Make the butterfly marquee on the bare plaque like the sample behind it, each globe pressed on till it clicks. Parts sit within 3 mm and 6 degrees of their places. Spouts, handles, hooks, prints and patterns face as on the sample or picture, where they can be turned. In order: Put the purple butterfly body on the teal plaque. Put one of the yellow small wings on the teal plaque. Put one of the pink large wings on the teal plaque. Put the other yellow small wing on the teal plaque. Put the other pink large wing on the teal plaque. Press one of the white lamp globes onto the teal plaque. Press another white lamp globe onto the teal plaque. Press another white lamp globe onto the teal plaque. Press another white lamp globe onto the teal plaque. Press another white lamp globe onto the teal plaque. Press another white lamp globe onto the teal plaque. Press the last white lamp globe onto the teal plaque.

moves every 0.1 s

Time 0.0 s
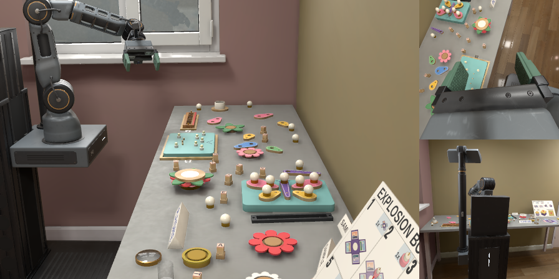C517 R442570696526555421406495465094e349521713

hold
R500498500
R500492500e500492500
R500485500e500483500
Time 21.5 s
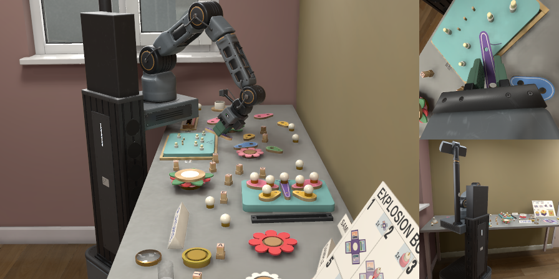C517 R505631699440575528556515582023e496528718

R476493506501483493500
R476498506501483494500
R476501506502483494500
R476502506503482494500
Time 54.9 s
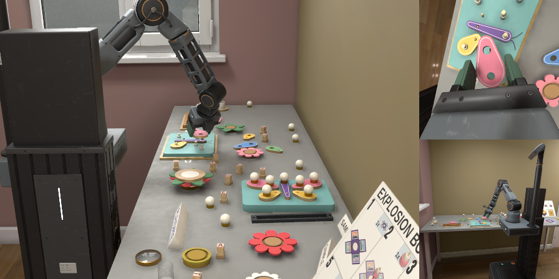C517 R488628687473579555590500544057e455518645

hold
hold
hold
hold
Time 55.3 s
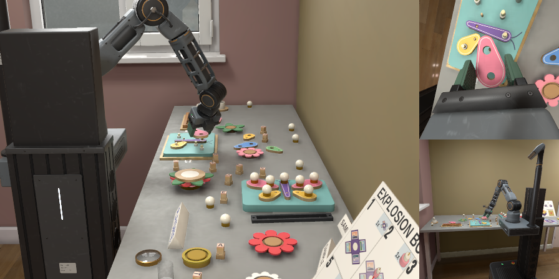C517 R488628687473580555590500544057e455518645

hold
R501508504
R501516507
R501519505
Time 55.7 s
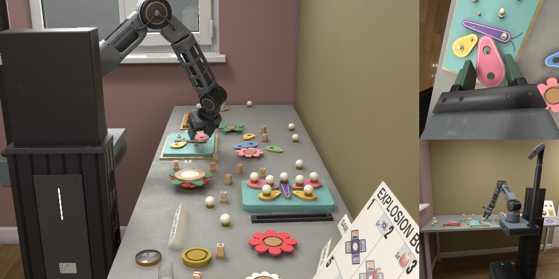C517 R489633689473580554590500544057e457520646

R500518502
R500515501
R500513500
R500512500
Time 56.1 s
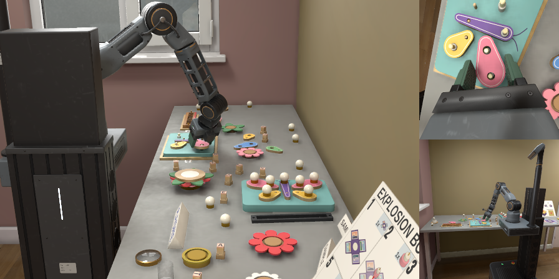C517 R489639689473579554590500544057e461525648

R500511500
R500506500
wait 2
R500501500500500500512
hold
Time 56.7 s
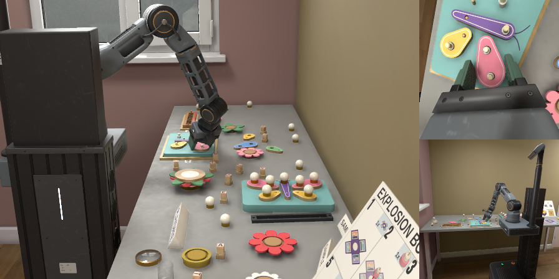C517 R489641689473579555590500544057e462527648

hold
hold
hold
hold
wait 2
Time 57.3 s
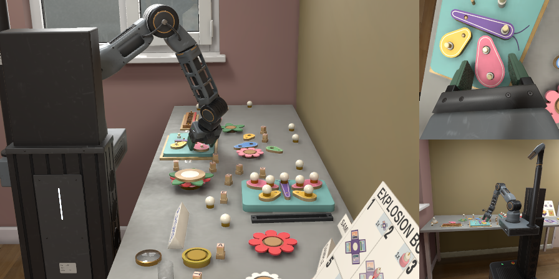C517 R489641689473579555590500544069e462527648

R499489500
R501477502500501500500
R510469511500505500500
R520469521500510500500
